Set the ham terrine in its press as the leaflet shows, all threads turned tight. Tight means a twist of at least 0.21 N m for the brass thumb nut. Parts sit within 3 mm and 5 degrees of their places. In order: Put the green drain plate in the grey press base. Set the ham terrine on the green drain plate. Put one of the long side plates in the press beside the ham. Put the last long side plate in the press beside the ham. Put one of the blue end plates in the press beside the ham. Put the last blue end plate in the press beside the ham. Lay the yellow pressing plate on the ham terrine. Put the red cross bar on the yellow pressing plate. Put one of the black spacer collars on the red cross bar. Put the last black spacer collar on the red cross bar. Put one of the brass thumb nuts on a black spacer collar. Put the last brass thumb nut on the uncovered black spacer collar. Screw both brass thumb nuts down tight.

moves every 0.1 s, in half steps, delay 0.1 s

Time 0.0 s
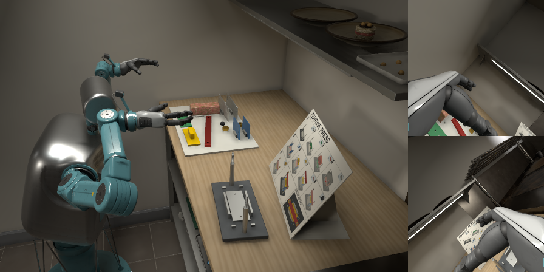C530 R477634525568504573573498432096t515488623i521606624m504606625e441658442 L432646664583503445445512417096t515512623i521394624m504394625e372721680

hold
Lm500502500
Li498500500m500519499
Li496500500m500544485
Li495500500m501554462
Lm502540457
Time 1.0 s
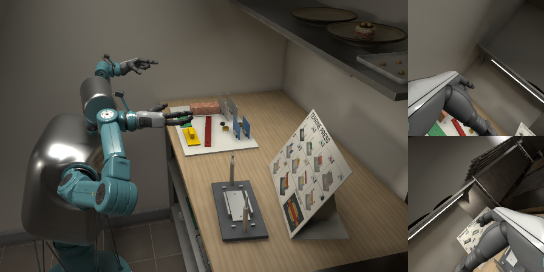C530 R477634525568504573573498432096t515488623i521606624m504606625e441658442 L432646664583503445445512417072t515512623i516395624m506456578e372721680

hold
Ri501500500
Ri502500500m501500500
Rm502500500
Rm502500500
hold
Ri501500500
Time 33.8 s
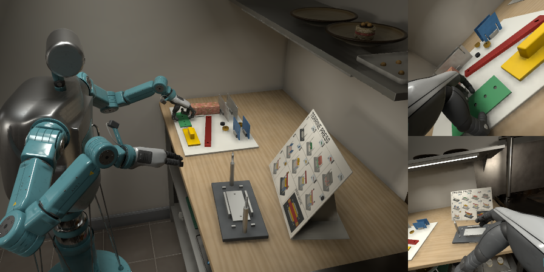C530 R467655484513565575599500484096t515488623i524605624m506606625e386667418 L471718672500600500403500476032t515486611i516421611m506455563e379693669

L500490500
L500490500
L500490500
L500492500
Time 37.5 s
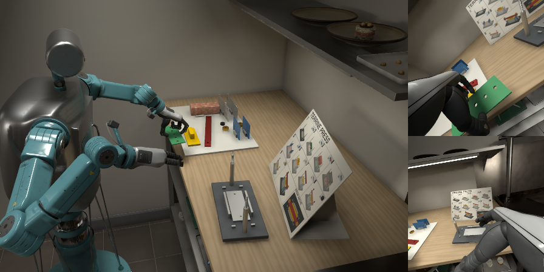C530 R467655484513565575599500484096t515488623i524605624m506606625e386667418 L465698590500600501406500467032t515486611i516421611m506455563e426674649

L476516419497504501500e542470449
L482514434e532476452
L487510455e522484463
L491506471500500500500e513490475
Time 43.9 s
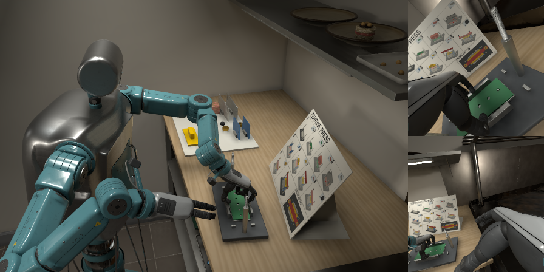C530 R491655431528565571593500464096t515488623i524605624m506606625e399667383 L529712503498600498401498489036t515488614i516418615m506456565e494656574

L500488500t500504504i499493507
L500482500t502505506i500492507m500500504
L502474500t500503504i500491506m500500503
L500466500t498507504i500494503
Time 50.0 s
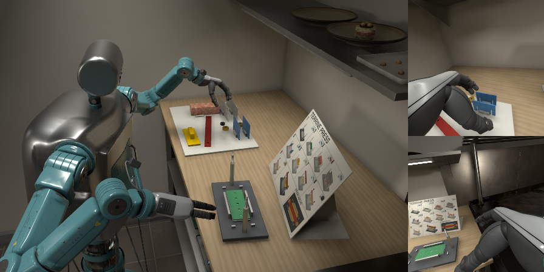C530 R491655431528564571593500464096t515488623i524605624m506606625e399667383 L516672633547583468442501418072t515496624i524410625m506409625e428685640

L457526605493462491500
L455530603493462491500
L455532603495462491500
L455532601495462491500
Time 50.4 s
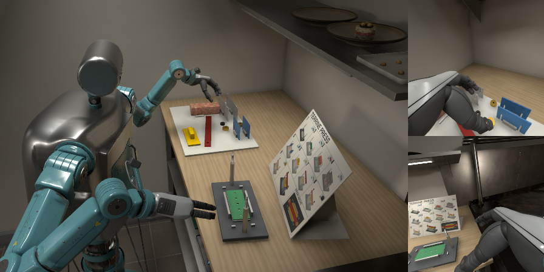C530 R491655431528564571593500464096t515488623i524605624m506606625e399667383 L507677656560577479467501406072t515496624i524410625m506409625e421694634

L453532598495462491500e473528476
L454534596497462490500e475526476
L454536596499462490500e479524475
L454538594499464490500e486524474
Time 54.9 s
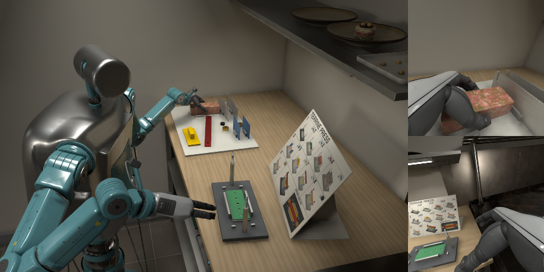C530 R491655431528565571593500464096t515488623i524605624m506606625e399667383 L497712696573567512516500401054t515488624i524419625m506419625e417709618

Lt500496500i500501500m500505500
Lt500498500m500501500
Lt500494500i500502500m500502499
Lt500490499i499505500m500504499
Lt501490499
Lt501489499i500506499m500506499
Li500507499
Li500506499m500506499
hold
L500500500
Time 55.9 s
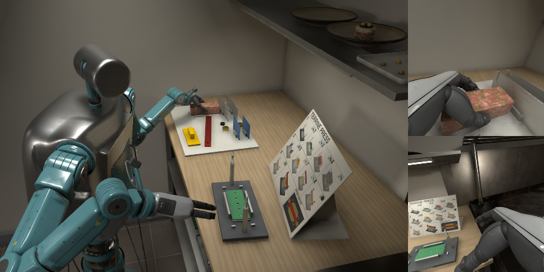C530 R491655431528565571593500464096t515488623i524605624m506606625e399667383 L497712696573567512516500401049t515486624i524422625m506422625e417709618

L500492500
L500476500
L500448500
L500420500
L500406500
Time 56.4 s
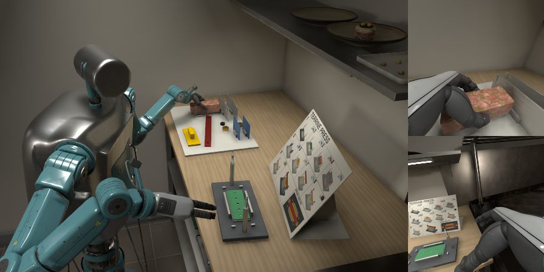C530 R491655431528565571593500464096t515488623i524605624m506606625e399667383 L497705696573567512516500401049t514486624i524422625m506422625e419706622

L501404498
L510412485500504500500e513468538
L524422463500510500500e514470533
L537430445500516500500e519474525
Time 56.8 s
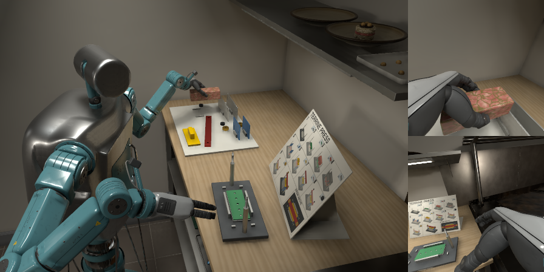C530 R491655431528565571593500464096t515488623i524605624m506606625e399667383 L499686694573567511515500401049t514486624i524422625m506422625e422700629

L546434432500520500500e523474520
L547438423500522500500t503489499e523474520
L545442419500524500500
L544446416500526500500
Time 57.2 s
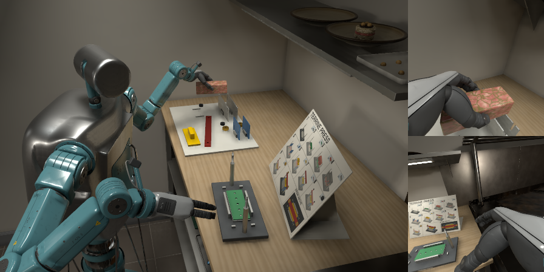C530 R491655431528565571593500464096t515488623i524605624m506606625e399667383 L508673679574567500500500400049t515486624i524422625m506422625e427694633

L542448412500526500500
L541452410498524499500
L539456406498524499500
L537458405498526499500e525468517
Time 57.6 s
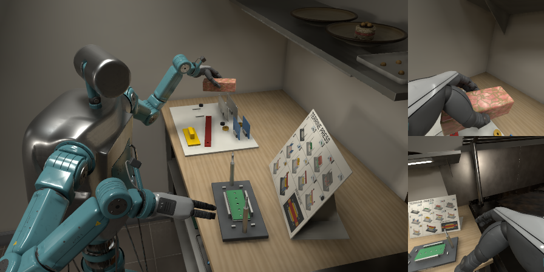C530 R491655431528565571593500464096t515488623i524605624m506606625e399667383 L517663659573567487482500402049t515486624i524422625m506422625e434688636

L535462405500528500500
L533466404500528500500
L531468400498526499500
L529470399498526499500
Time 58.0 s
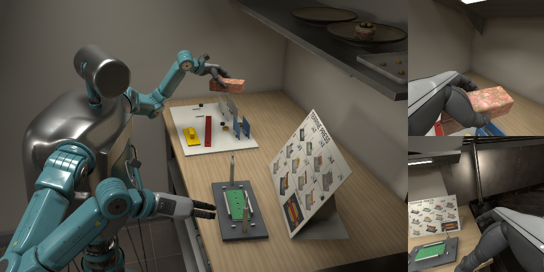C530 R491655431528565571593500464096t515488623i524605624m506606625e399667383 L525656638569568473464500407049t515486624i524422625m506422625e440681639

L527474398498528499500
L526478397498528499500
L524480396499526497500
L521482394501526498500
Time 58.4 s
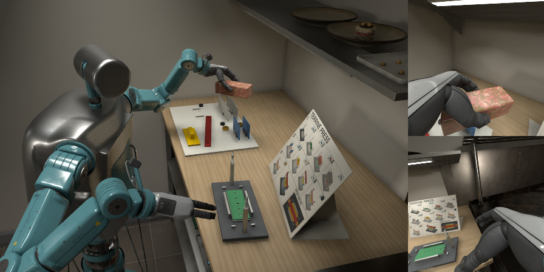C530 R491655431528565571593500464096t515488623i524605624m506606625e399667383 L530651616562567460446500416049t515486624i524422625m506422625e448674640

L519486392500528500500
L517490391498528499500
L516494390498528499500
L513498391498528499500
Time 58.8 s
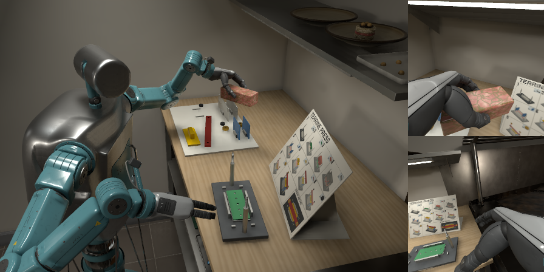C530 R491655431528565571593500464096t515488623i524605624m506606625e399667383 L534649592553567449431500428049t515486624i524422625m506422625e460672634

L510500391498526499500
L507504392498526499500
L505508392500526500500
L502514393500526500500
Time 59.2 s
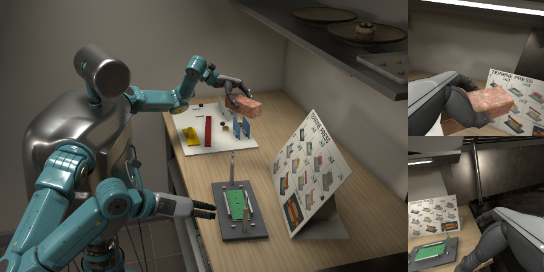C530 R491655431528565571593500464096t515488623i524605624m506606625e399667383 L536650568543567439418500442049t515486624i524422625m506422625e471674623

L500516392498526499500
L497520392498526499500
L495526396500524500500e526514450
L491532398500524500500t503488499e521516451
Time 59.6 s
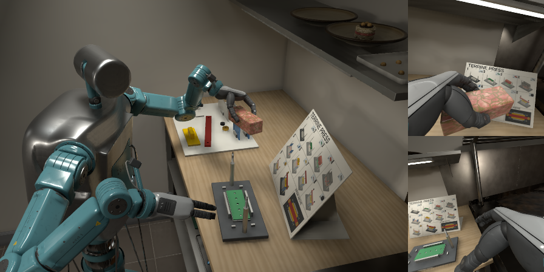C530 R491655431528565571593500464096t515488623i524605624m506606625e399667383 L535655545531567432409500459049t515486624i524422625m506422625e478677611

L490536400498524499500e516522451
L489544401497522501500e509528451
L489552406500522500500
L486560413500520500500
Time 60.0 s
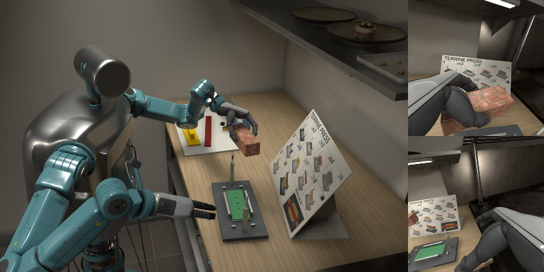C530 R491655431528565571593500464096t515488623i524605624m506606625e399667383 L533663523519567428403500474049t516486625i524422625m506422625e480682601

L484572424500518500500
L485584440498514499500
L488594456498510499500
L492594476e463544504
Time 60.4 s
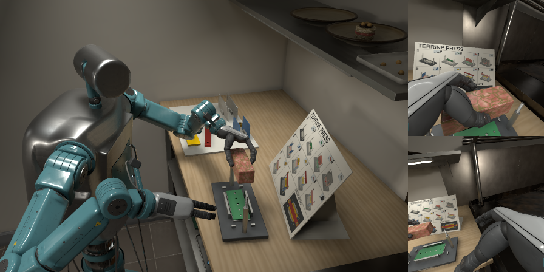C530 R491655431528565571593500464096t515488623i524605624m506606625e399667383 L530680508510567426401500486049t516486625i524422625m506422625e476692595

L497584491500502500500e466534511
L500566500e471526512
L499546502e480518508
L499526502
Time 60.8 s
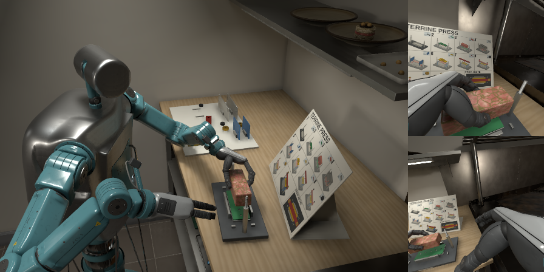C530 R491655431528565571593500464096t515488623i524605624m506606625e399667383 L529697506509567426401500488049t516486625i524422625m506422625e469698597

hold
hold
hold
hold
hold
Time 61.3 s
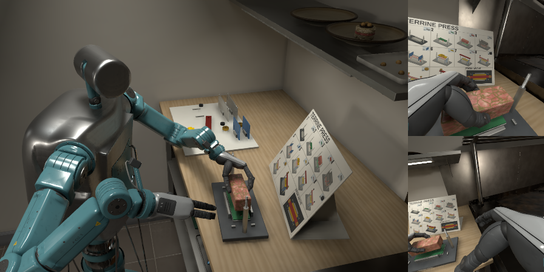C530 R491655431528565571593500464096t515488623i524605624m506606625e399667383 L529699506509567426401500488049t516486625i524422625m506422625e469699598

L499496502
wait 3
L498508499503502502500
L498520499507504504500
L498524499
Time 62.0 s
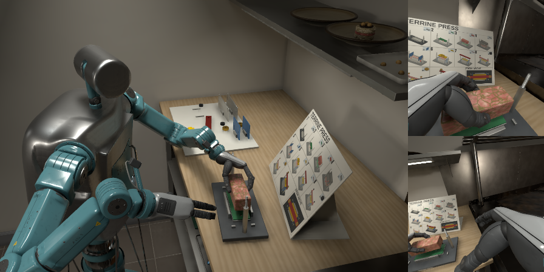C530 R491655431528565571593500464096t515488623i524605624m506606625e399667383 L529701506507568427401499489049t516486625i524422625m506422625e469699597

L498522499t501489499
L497518501
L499512502
L501508503
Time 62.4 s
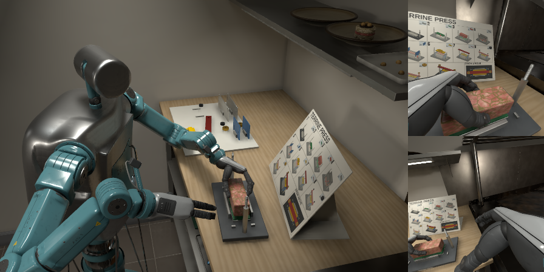C530 R491655431528565571593500464096t515488623i524605624m506606625e399667383 L528705506506569428401498490049t515486625i524422625m506422625e468700598

L500506500
hold
hold
hold
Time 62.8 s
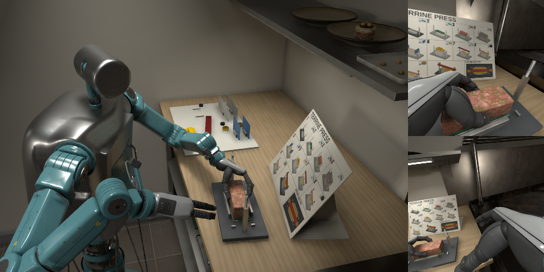C530 R491655431528565571593500464096t515488623i524605624m506606625e399667383 L528707506506569428401498490049t515486625i524422625m506422625e467700598

Lt501494500i500503500m500503500
L500496500t500499500i500501500m500501500
L500494500t500501500i500499500m500499500
L499492502t501501500i500498500m500498500
L499490504t501501500i500497500m500498500
L499484509t501502500i500497500m500497500
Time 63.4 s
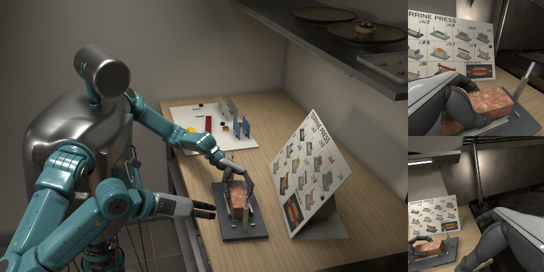C530 R491655431528565571593500464096t515488623i524605624m506606625e399667383 L528705506506569428401499490053t515488625i524420625m506420626e468700598

L499474512t500508500i500492500m500492500
L498466513
L498464513t500504500
L499468512
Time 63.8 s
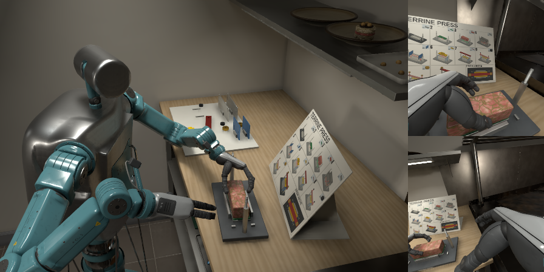C530 R491655431528565571593500464096t515488623i524605624m506606625e399667383 L528699508506569428401498490068t515495625i524412625m506412626e469698599

L500480507
hold
hold
hold
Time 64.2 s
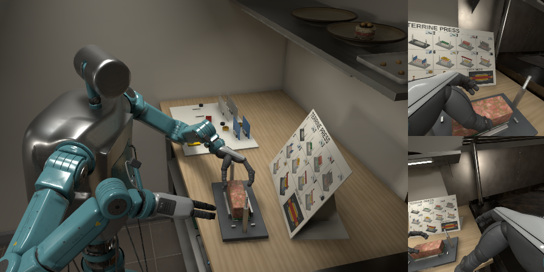C530 R491655431528565571593500464096t515488623i524605624m506606625e399667383 L528696510506569428401498490068t515495625i524412625m506412626e470697600

hold
hold
L501502498
hold
L500502500
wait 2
L499482509502500501500i500503500m500503500
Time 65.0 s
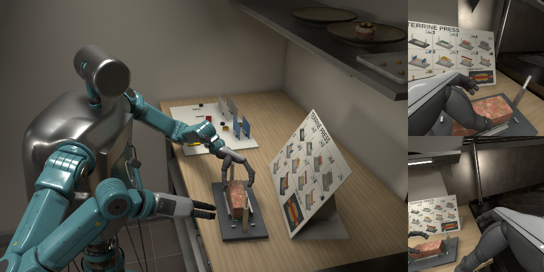C530 R491655431528565571593500464096t515488623i524605624m506606625e399667383 L528696509506569428401498490068t515495625i524412625m506412626e470697600

L498464521t500494500i500508500m500508500e512476518
L499450545504500501500t500490500i500512500m500512500
L498446571506498502500t500490499i500512500m500512499
L496448589509498501500t500491499i500512500m500513499
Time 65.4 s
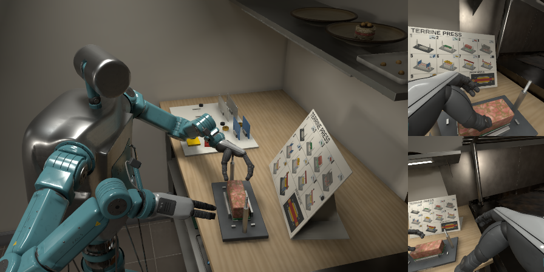C530 R491655431528565571593500464096t515488623i524605624m506606625e399667383 L528688516506571430401498489052t515488625i524422625m506421626e472690606

L495456600512498501500t500490500i500512500m500513500
L496464606513500502500t500490500i500511500m500511500
L495472608513500502500t500490500i500506500m500505500
L495478608513498502500t500499500i500501500
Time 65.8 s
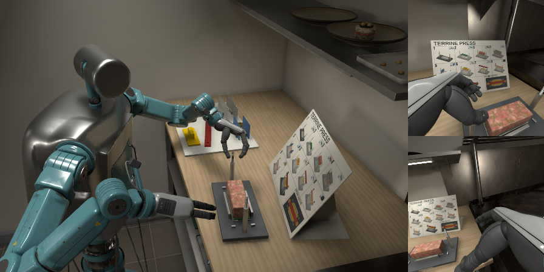C530 R491655431528564571593500464096t515488623i524605624m506606625e399667383 L527680538506576436401498488025t515476624i524436626m506436625e467682622

L497482609513498502500t500497499i499504499m500503499
L497484609513498502500t500499500i500501500m500501500e449448569
L497488609515498503500t500496500
L497488609515498503500t500496500
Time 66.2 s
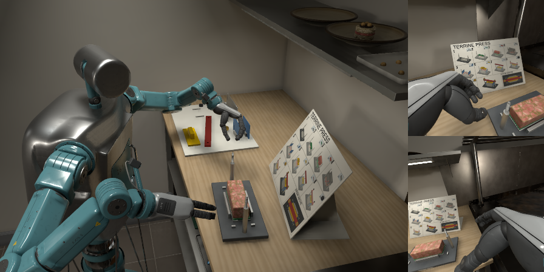C530 R491655431528564571593500464096t515488623i524605624m506606625e399667383 L526676562507582444401499486020t515473624i524438625m506438625e456671637

L496492610513498502500t500499500i500501500
L496494610513498502500t500496499i499502499m500502499
L498496611515498503500t500499500i499500500m500501500
L497498609515498503500t500496499i500501499m500502499
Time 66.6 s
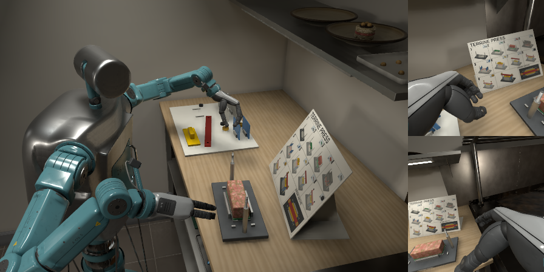C530 R491655431528564571593500464096t515488623i524605624m506606625e399667383 L525675586506588452401498485015t515469624i523439625m506439625e442658647

L498498604515498503500t500493498i500503499m500503499e428368524
L498498604516498501500t500500501i501499501m500498501e438360509
L497498609514496500500m500497501e451398498
L496502613513496502500i500497501
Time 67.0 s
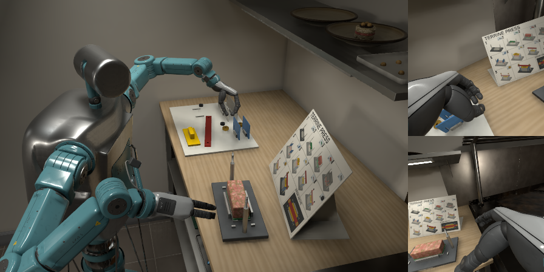C530 R491655431528564571593500464096t515488623i524605624m506606625e399667383 L525675608505593463401499484012t515466624i524439625m506439625e429634649

L496504613515496503500t500501500
L496506610515498503500
L496506610515498503500
L496508610515498503500
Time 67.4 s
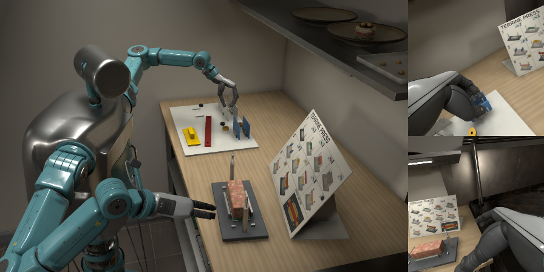C530 R491655431528564571593500464096t515488623i524605624m506606625e399667383 L524675633505596472402499481016t515468624i524437626m506437625e425630649

L496510610517498504500
L497512609517498504500
L498514607515498503500
L498516607516496501500
